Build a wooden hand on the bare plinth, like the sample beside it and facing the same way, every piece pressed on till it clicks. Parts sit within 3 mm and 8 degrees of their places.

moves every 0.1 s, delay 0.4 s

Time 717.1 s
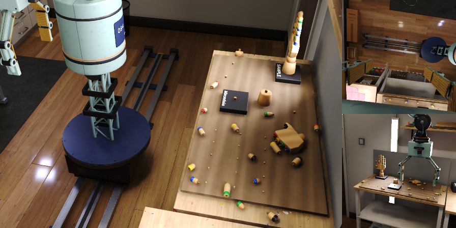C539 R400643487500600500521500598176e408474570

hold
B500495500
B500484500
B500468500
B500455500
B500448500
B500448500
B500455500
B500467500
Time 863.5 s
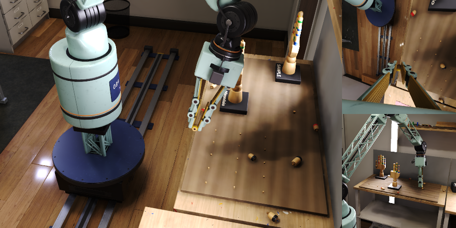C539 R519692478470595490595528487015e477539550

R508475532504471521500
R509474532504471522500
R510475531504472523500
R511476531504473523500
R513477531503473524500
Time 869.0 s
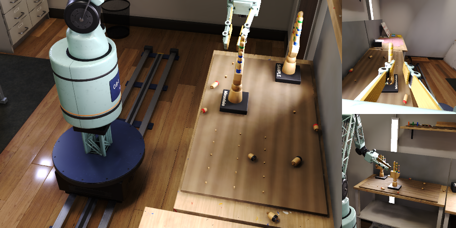C539 R553673560472546416406502533032e509541627

R490536506532508485500
R490534505530509485500
R491530505526509486500
R493527503522508487500
R494520502517506489500
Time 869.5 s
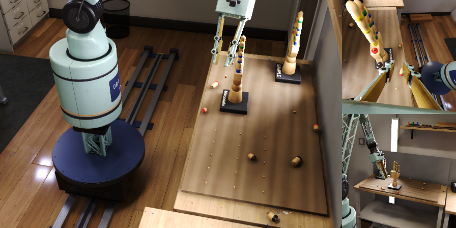C539 R545696565482592465412501548032e487527607

R496514500511504492500
R497506500506503496500
R499503500
hold
R500500500
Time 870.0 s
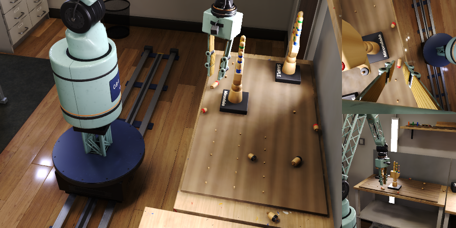C539 R542708566498600497419500558032e481526594

R500501500
R500510500
R500521500
R500525500
R499522500
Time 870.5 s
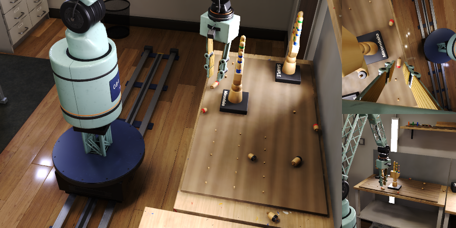C539 R542709567500600500420500560032e481526591

R499514500
hold
hold
hold
R500500500500500500468
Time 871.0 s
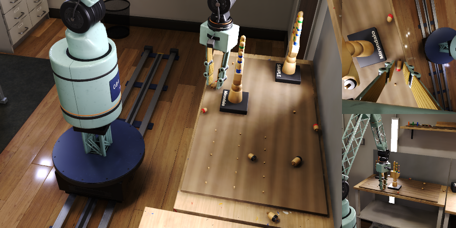C539 R542719567500600501420499560032e488531588

hold
hold
hold
hold
hold
hold
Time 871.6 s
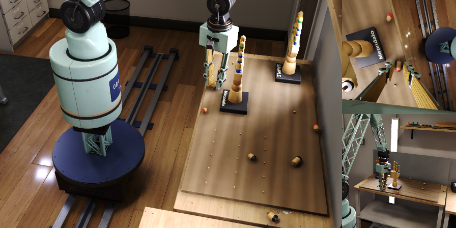C539 R541719567500600500420500560022e489531588

hold
R500487500
R501475500499500501500
R504469498496498504500
R507475495492495509500
R508478492487493514500
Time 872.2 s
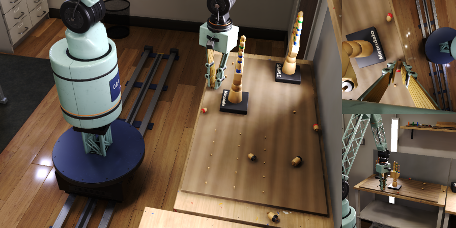C539 R541719567500600500420500560017e489531588

R508479490481493517500
R507476491476493517500
R505471493471493516500
R505466494468492515500
R508463494466492515500
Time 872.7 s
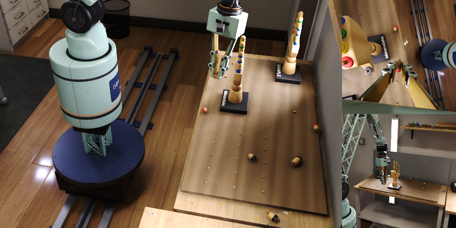C539 R544705564487598488416496554017e485528595

R511461494464492514500
R512459494463492513500
R515460494462491513500
R518464493462490512500
R523471493464490511500
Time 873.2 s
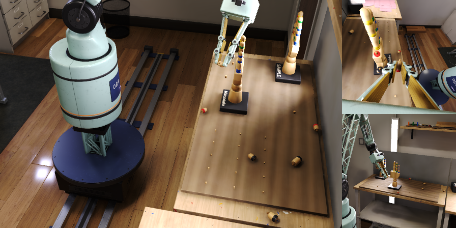C539 R547686560467570437410497544017e501535616

R526482492468489510500
R524495490475490508500
R515508489484492505500
R507512491492495503500
R502509495
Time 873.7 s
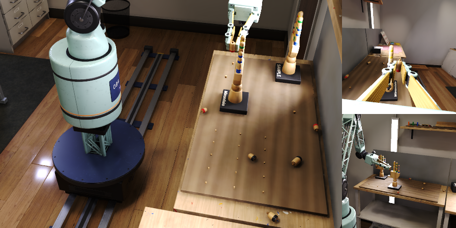C539 R556670557471522407405501530017e517548629

hold
hold
hold
R501501500
R501503499
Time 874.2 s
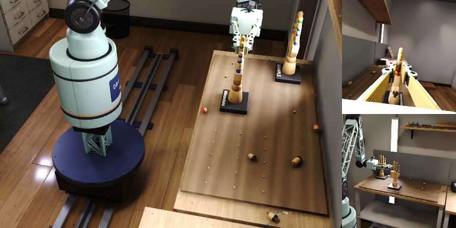C539 R561673552479501402402500521017e532564631

R500504499
R500505500
R500505501
R500507500
R500507499
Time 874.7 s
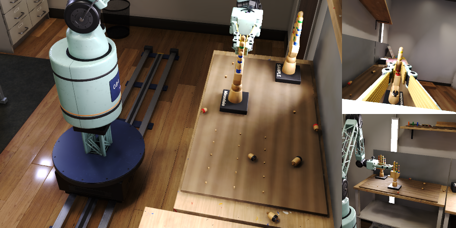C539 R561673552478502402402500522017e532564631

R500506500
hold
hold
R500503499
R500501499
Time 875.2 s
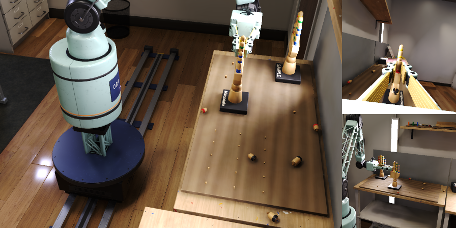C539 R561675552478500402402500522017e534566631

R500500500
hold
hold
R500501500501500499529
hold
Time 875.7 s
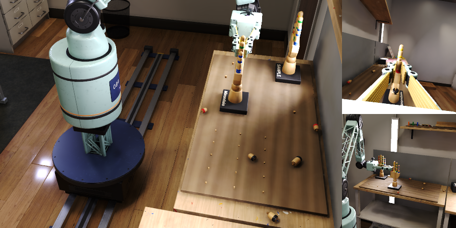C539 R561676552478501402402500522017e534566631

hold
R501500500
hold
hold
R500500504
R502500511
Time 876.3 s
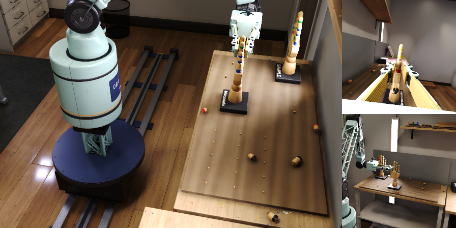C539 R561676552478502402402500522030e534566631

R506501517501500498500
R512504521504502494500
R518508516509505487500
R526512506514507479500
R530516494519508474500
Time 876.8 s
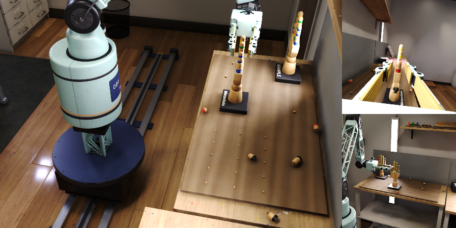C539 R562676554478502402402500522046e533565632

R531519485521508471500
R530521477522508470500
R529522471523508470500
R528522466524509471500
R528521463524509471500
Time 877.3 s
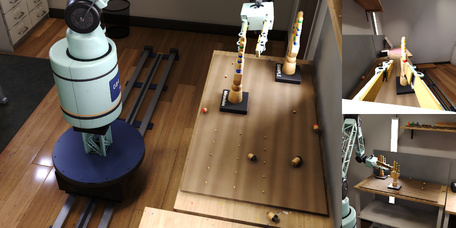C539 R572681560473525407408522533046e530561632

R529520461524510471500
R530518460524512472500
R533517457525515473500
R535517455525517475500
R535515454524518477500
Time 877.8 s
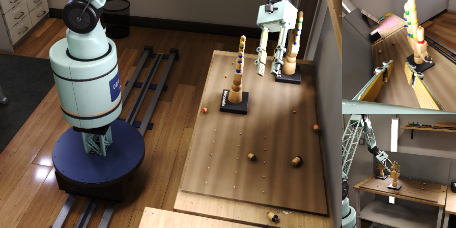C539 R588692545481568429436546561046e520551611

R534515456522518478500
R532514457521518479500
R531512459520518481500
R528512463518516483500
R521509472513512487500
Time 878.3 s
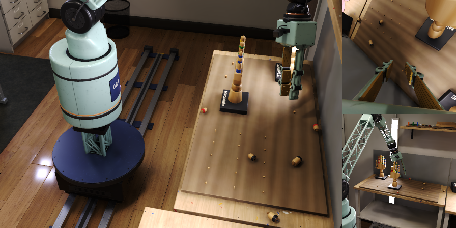C539 R604701523500594466478534592046e515551583

R513505482508507490500
R506503492504503494500
hold
hold
hold
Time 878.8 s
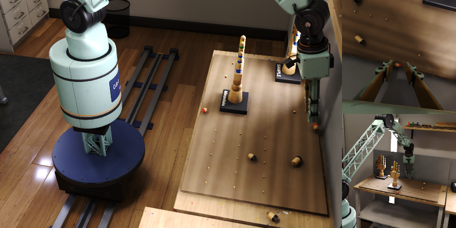C539 R620708503522597494515502599046e515562558

hold
R503511499
R505522499
R507528499
R505522500
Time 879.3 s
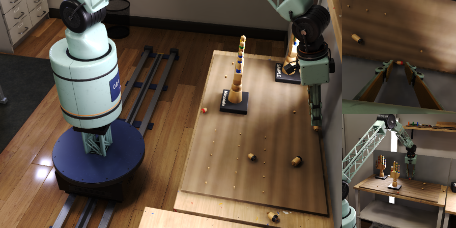C539 R620708502526597496516500599046e514562557

R503512500
R501505500
hold
R500500500
R500500500500500500483
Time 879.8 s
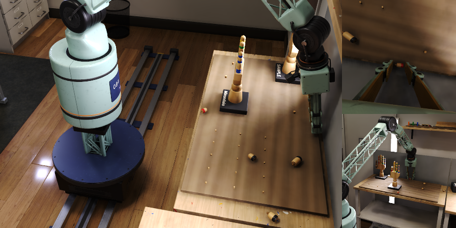C539 R623717502525597496516500599046e518568555

hold
hold
hold
hold
hold
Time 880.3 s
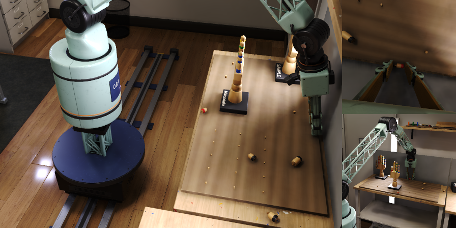C539 R623719502526597496516500599046e519569554

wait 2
R496488501
R493477501
R488472502
R485479502
R474491505
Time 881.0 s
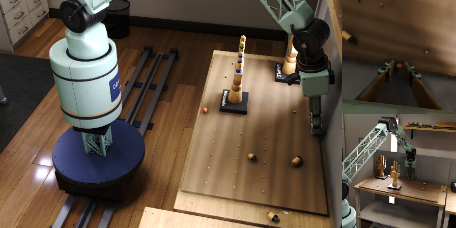C539 R623719502526597496516500599033e519569554

R465499507501500501500
R463504507
R468504507
R480513505
R492524502
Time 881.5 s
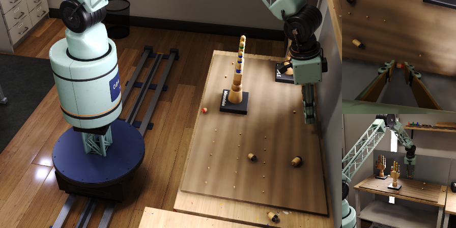C539 R612709504527596496516500599033e509557558

R499525500
R501516500
R500505500
hold
hold
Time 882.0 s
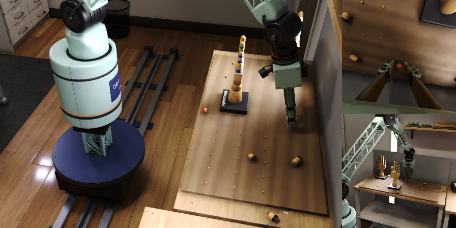C539 R602716506525597497516499599033e506555557

hold
R500501500500500500514
hold
hold
hold
R500498500
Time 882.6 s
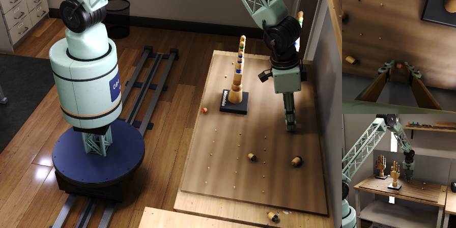C539 R602719506525597496516499599033e508557556

R498493501
R497487501
R495481500499497500500
R496479500498492501500
R498487500497483503500
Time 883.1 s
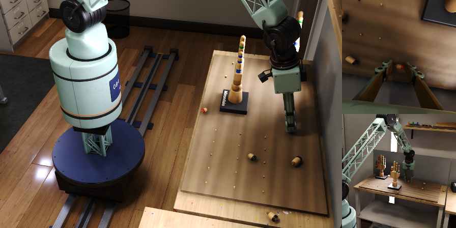C539 R602719506525597496516499599047e508557556

R502500499496476505500
R504507498495470506500
R505504499494467505500
R504501499495466505500
R503499500496466506500
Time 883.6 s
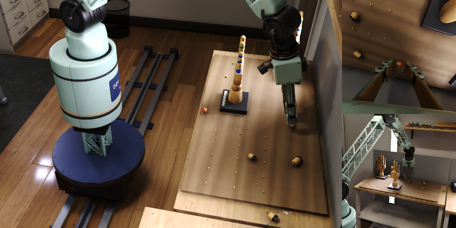C539 R601710506525597497504502600047e504552558

R503498499496466506500
R503497500496467506500
R502496499497467506500
R502496499497467506500
R502497498498469505500
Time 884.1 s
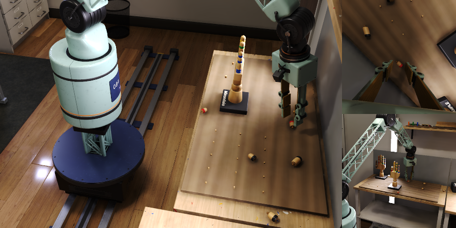C539 R602712506515599500447508584047e509558556

R502497499498472505500
R501498499499479504500
R501498500499486503500
R501499500499493501500
hold
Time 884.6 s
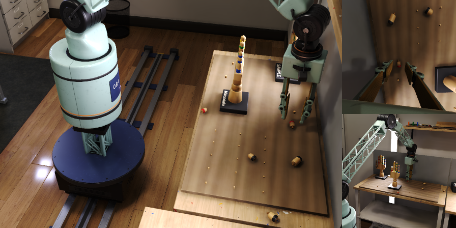C539 R604710505505600501408504539047e514563556

hold
hold
R501512500500500500483
R501523499
R501528499
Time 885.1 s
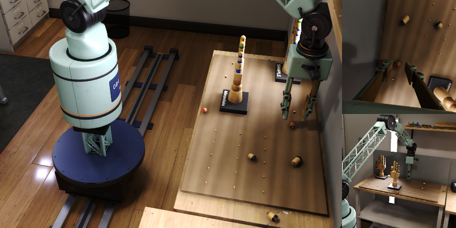C539 R604709505500600500401500516047e516564557

R501521500
R501512500
hold
R499499500
hold
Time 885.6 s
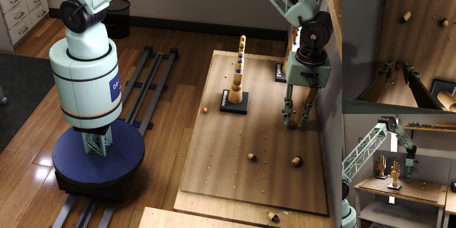C539 R605716505500600500401500516030e519568555

R500500500500500500469
hold
hold
hold
hold
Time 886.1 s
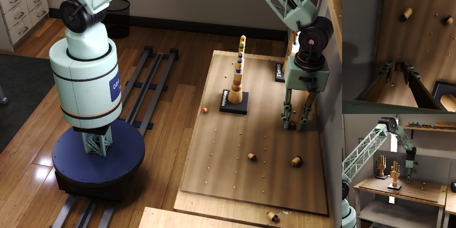C539 R605719505500600500401500516030e520569555

hold
hold
hold
R500487500
R499472502499500501500
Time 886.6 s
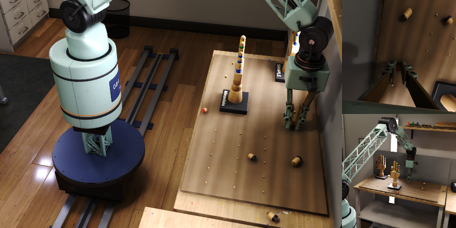C539 R605719505500600500401500516016e520570555

R493461510493500503500
R487463518485500507500
R481463527477500510500
R478463532473500511500
R476463535470500511500
R476462535469500511500
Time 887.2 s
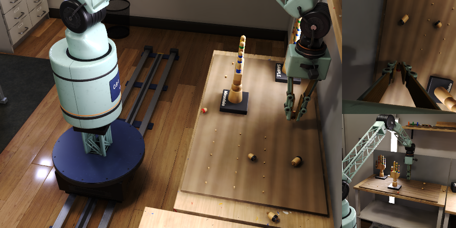C539 R603708507498600495401499516016e517564559

R476462537468501511500
R475461538468501509500
R474459539466500508500
R474458539464500507500
R472459540462500506500
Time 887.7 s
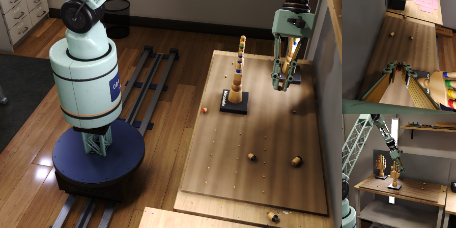C539 R591689524485585449402493518016e513548589

R468460540461500505500
R463467534463501504500
R461479524469502503500
R467494510478504502500
R478505500487504501500
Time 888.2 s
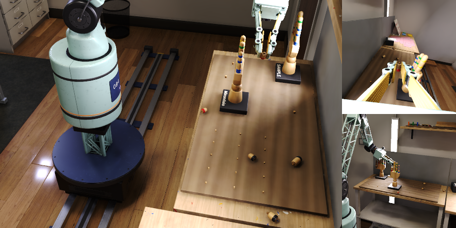C539 R577668545481540411402495519016e514545618

R490510495
hold
hold
hold
R500502500
